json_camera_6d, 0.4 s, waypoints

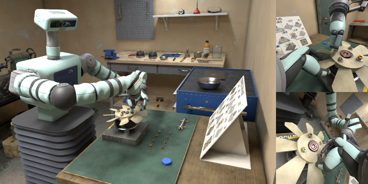R -28 97 1093, 5 95 32, -2 -32 95, 5, tips 15 27 90, 15 52 92, 6 36 62. L -3 92 1165, -43 89 -18, -70 -20 68, 20, tips 13 -17 105, 12 -62 106, 5 -36 62. Base. Camera 583, -4 -95 -32
{"right": {"position": [-0.028, 0.097, 1.093], "rotation": [-0.999, 0.049, -0.001, -0.017, -0.319, 0.948], "gripper": 0.005, "thumb": [0.015, 0.027, 0.090], "index": [0.015, 0.052, 0.092], "middle": [0.006, 0.036, 0.062]}, "left": {"position": [-0.003, 0.092, 1.165], "rotation": [-0.569, -0.417, -0.709, -0.701, -0.204, 0.683], "gripper": 0.020, "thumb": [0.013, -0.017, 0.105], "index": [0.012, -0.062, 0.106], "middle": [0.005, -0.036, 0.062]}, "base": [0.000, 0.000, 0.000]}

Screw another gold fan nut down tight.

{"right": {"position": [-0.028, 0.097, 1.093], "rotation": [-0.999, 0.045, 0.002, -0.012, -0.317, 0.948], "gripper": 0.000, "thumb": [0.015, 0.031, 0.090], "index": [0.015, 0.047, 0.092], "middle": [0.006, 0.036, 0.061]}, "left": {"position": [-0.004, 0.092, 1.165], "rotation": [-0.569, -0.417, -0.709, -0.701, -0.204, 0.683], "gripper": 0.017, "thumb": [0.013, -0.017, 0.105], "index": [0.012, -0.059, 0.106], "middle": [0.005, -0.037, 0.061]}, "base": [0.000, 0.000, 0.000]}
